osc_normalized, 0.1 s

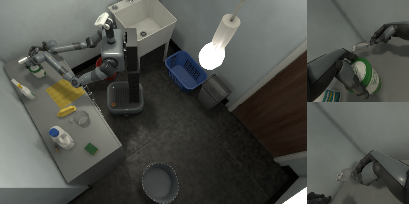R 819 -115 110, 58 79 -20, 79 -61 -7, 0, tips 17 37 123, 23 46 120, 6 57 124, -14 42 56. L 748 22 126, 8 -4 -100, -96 27 -9, 96, tips 14 12 122, 29 -109 122, 6 -111 123, -18 -106 122. Base. Camera -109 1092 1711, -10 -39 -92, -99 8 7

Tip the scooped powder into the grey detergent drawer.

[0.000, 0.000, 0.000, 0.000, 0.000, 0.000, 1.00, 0.000, 0.000, 0.000, 0.000, 0.000, 0.000, 0.000, 0.000, 0.000, 0.000, 0.000, 0.000, 0.003, -0.001, 0.023, 0.000, 0.000, 0.000, -0.89, 0.000, 0.000, 0.000, 0.000, 0.000, 0.000, 0.000, 0.000, 0.000, 0.000, 0.000, 0.000, 0.000, 0.000, 0.000]
